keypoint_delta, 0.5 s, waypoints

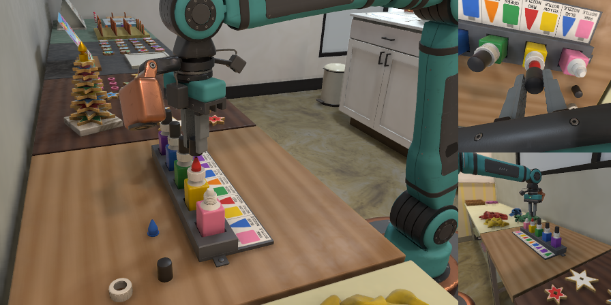R -55 294 631, 1 100 0, 69 -1 -72, 23. Base. Camera 454, 1 44 90, 100 -2 0

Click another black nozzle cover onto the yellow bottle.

R499519499508500493493500508
